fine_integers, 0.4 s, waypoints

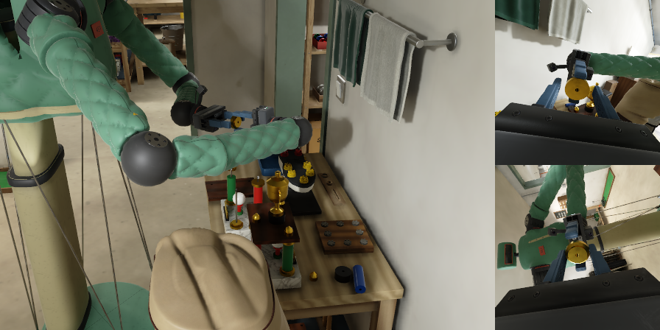R 581 -194 380, -79 61 -10, 8 -6 -100, 43. L 569 -185 380, 78 -61 10, -62 -79 0, 60. Base. Camera 549 -1619 980, 4 88 -46, 100 -4 0
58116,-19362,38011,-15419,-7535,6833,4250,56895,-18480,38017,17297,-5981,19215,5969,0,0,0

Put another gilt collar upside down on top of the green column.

58133,-19374,38004,-15412,-7527,6840,3259,56931,-18543,37920,17300,-5987,19212,322,3,-3,0
